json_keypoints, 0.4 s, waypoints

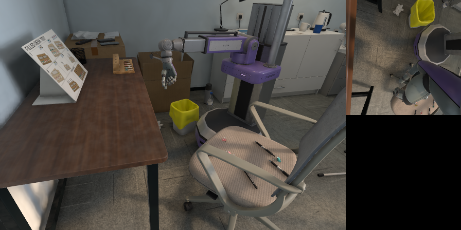R 694 -20 743, 54 58 -62, -61 -24 -75, 2, tips 21 34 122, 21 64 123, 6 36 87, -9 31 78, -19 33 70. Base. Camera 1313 907 1229, -50 -69 -52, -82 58 3
{"arm": {"points": [630.1, -89.6, 816.5, 701.1, -17.7, 750.8, 687.8, -22.8, 734.5], "thumb": [20.7, 33.7, 122.3], "index": [20.8, 64.2, 123.0], "middle": [6.4, 36.5, 86.9], "ring": [-8.7, 31.2, 78.3], "little": [-18.6, 32.6, 70.4]}, "base": [0.0, 0.0, 0.000]}

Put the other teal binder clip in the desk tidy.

{"arm": {"points": [613.1, 24.1, 780.0, 653.9, 114.8, 711.8, 643.6, 105.0, 696.0], "thumb": [20.6, 33.8, 122.3], "index": [20.8, 64.1, 122.6], "middle": [6.1, 36.5, 86.4], "ring": [-8.7, 31.0, 77.9], "little": [-17.4, 32.9, 71.3]}, "base": [0.1, -0.1, 0.000]}
